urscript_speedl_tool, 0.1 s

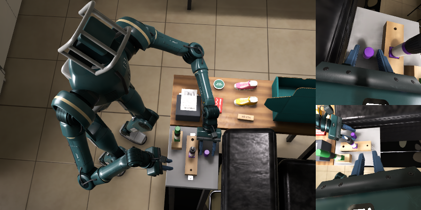R 2 1683 469, 65 76 6, 10 0 -99, 22. L 181 1859 576, -7 72 -69, -99 1 11, 46. Base. Camera 2691, -3 91 41, 100 3 0

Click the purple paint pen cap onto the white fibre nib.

speedl(in_tool([0.000, 0.000, 0.000, 0.00, 0.00, 0.00]), a=5) # right
rq_move(204) # right
speedl(in_tool([0.000, 0.000, 0.000, 0.00, 0.00, 0.00]), a=5) # left
rq_move(241) # left
set_base([0.000, 0.000, 0.00])
